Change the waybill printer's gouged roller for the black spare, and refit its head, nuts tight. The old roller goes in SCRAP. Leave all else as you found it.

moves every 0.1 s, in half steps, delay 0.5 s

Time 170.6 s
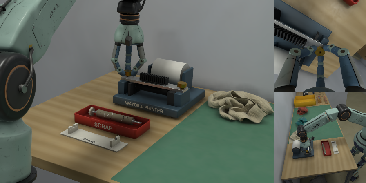C520 R497604589500600500420500560021t500481646i517508646m484510646e467518511

R500498500500610498500
R502500500500610498500
R502500500500610498500
R501498498500610498500
R500500498500612498500
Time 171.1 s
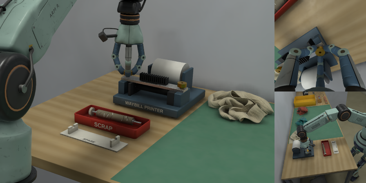C520 R497604589500600500511500599021t500481646i516508646m484510646e468518511

R500500498500610498500
R500498498500610498500
R500500498500610498500
R500500498500610498500
R500498498500610498500
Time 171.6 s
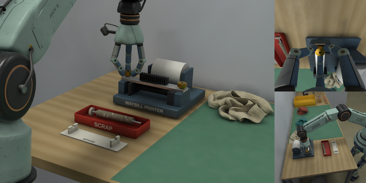C520 R497604589500600500591500541021t500481646i516509646m484509646e468519511

R500500498500610498500
R498500499499610496500
R498500500499610496500
R498500500501602498500
R498498500502564500500
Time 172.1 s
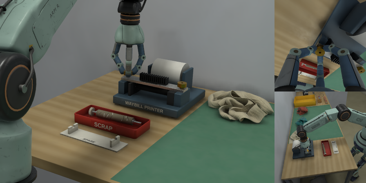C520 R497604589499600500581500442021t500481646i516509646m484509646e468519511

R498498500500522500500
hold
hold
Rt500507497i489497495m510492494
R498500500500490500500t500502499i496499498m504497498
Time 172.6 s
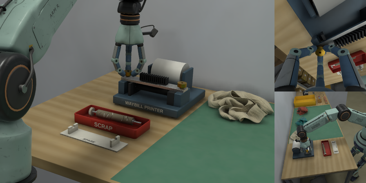C520 R497604589500600500493500400021t500481646i516509646m484509646e468519511

R498500500500450500500t500499500i501500500m499501500
R498500500500410502500t500497500i503501500m497502500
R498500500499394502500t500496500i504502500m496502500
R500500500499392502500m497502500
R500500500500390502500t500499500
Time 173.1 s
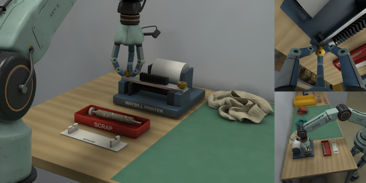C520 R497604589500600500484500401022t500481646i516509646m483510646e468519511

R502500500500388502500m499501500
R500500500500390502500t500499500i501501500m499501500
R500500500499390502500i501501500
R500500500499390502500
R500500500500390502500t500499501i501500500
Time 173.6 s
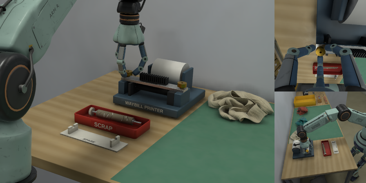C520 R497604589500600500565500424031t500476646i520512646m479512647e467519511

R500500500500388502500
R500500500499390502500
R500500500499392502500
R500500500500390502500
R500500500500390502500
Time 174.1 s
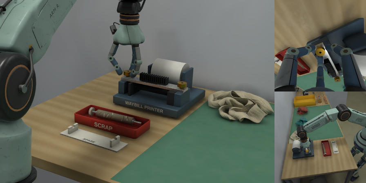C520 R497604589500600500596500528034t500475646i521513646m478513647e467519511

R500500500499390502500
R500500500499388502500
R500500500499390502500
R500500500500390502500
R500500500500388502500
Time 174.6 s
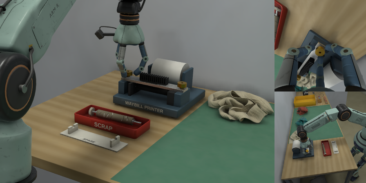C520 R497604589500600500525500597034t500475647i522512646m478513647e467518511

R500500500500390502500
R500500500499390502500
R500500500499390502500
R500500500500390502500
R500500500500390502500
